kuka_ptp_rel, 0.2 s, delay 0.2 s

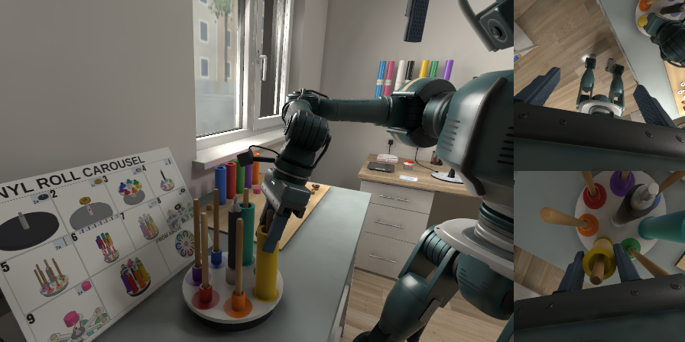R joints 90 24 -94 92 -107 81 -105, 532 -71 163, 30 -2 -95, -9 -100 0, 41. L joints 153 21 -121 80 -34 100 -133, 401 114 503, 0 0 -100, 0 -100 0, 110. Torso joints 428. Base. Camera 699 343 426, -31 -91 -29, -95 32 4

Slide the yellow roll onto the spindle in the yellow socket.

R: GRIP(37.5)
